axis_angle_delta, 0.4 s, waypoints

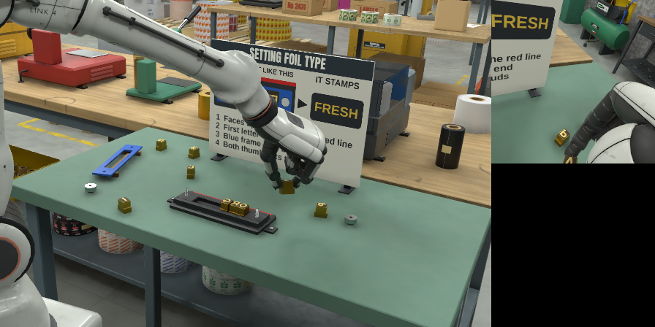R 523 -329 98, 27 15 -95, 51 -86 1, 6, tips 21 47 176, 22 85 178, 10 63 89, -14 60 80, -31 59 72. Base. Camera -505 -596 553, 88 31 -37, 35 -94 4

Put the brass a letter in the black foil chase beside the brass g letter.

position: -0.8 3.9 0.1; rotation: 0.17 -0.19 0.97 14.4; gripper: 0.0; thumb: 0.1 1.4 -0.4; index: 0.2 -1.4 -0.4; middle: 0.0 -0.1 0.1; ring: 0.0 0.0 0.0; little: 0.1 0.0 0.0
base: 0.0 0.0 0.0
